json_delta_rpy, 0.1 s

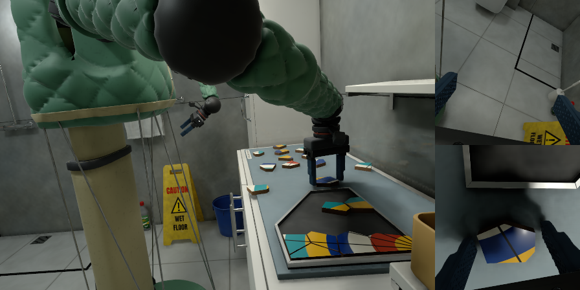R 665 -143 32, -1 0 -100, -93 -37 0, 74. L 64 433 122, -82 -14 -55, -29 94 20, 110. Camera 515 -878 305, -20 96 -20, 98 18 -11

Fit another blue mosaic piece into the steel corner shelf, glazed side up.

{"right": {"position": {"x": -0.1, "y": -0.2, "z": 0.5}, "grip": 0.47}}
